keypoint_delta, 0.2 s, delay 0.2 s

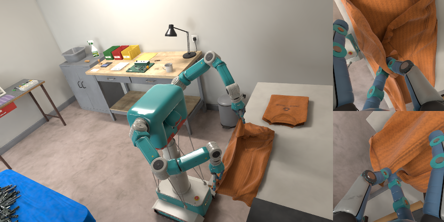R 35 1098 915, 0 100 0, 91 0 -42, 0, tips 0 -3 123, 76 0 122, 0 6 128, -85 0 118. L 271 1014 1316, 16 98 -9, 99 -16 0, 0, tips 0 2 123, 75 0 122, 0 -7 128, -75 0 122. Base. Camera 2000, -13 54 83, 97 23 0

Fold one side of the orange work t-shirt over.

R518514488501501501501501501t500530474i500500500m500451452r499500500 L536529475523493497524497496t500470474i500500500m500551451r500500500
